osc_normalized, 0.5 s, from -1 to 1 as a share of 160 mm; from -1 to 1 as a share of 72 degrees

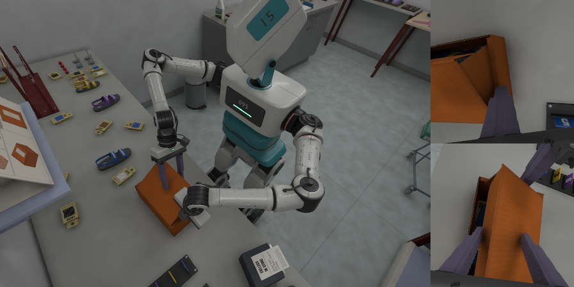R 511 -7 971, 22 35 -91, 97 4 24, 68. L 553 123 927, 1 -25 -97, -3 97 -25, 0. Base. Camera 728 393 1730, -48 -44 -76, -72 69 6

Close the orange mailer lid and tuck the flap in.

[-0.131, 0.002, -0.128, -0.089, 0.187, -0.007, -0.39, 0.000, 0.000, 0.000, 0.000, 0.000, 0.000, 1.00, 0.000, 0.000, 0.000]
